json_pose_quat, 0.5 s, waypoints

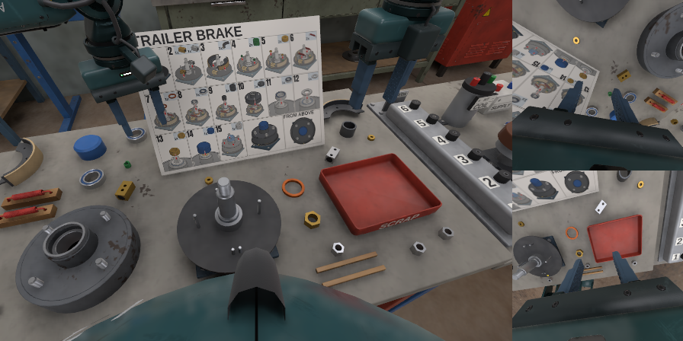R 461 -188 233, -1 0 -100, 30 -95 0, 54. L 487 211 162, 0 0 -100, -54 84 0, 54. Base. Camera 108 0 452, 66 0 -75, 0 -100 0
{"right": {"position": [0.461, -0.188, 0.233], "rotation": [0.001, -0.989, -0.151, 0.005], "gripper": 0.054}, "left": {"position": [0.487, 0.211, 0.162], "rotation": [0.000, -0.284, 0.959, 0.001], "gripper": 0.054}, "base": [0.000, 0.000, 0.000]}

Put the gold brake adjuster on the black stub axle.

{"right": {"position": [0.543, -0.189, 0.118], "rotation": [-0.001, -0.917, -0.398, 0.003]}, "left": {"position": [0.448, 0.280, 0.078], "rotation": [-0.001, -0.620, 0.785, 0.000]}}
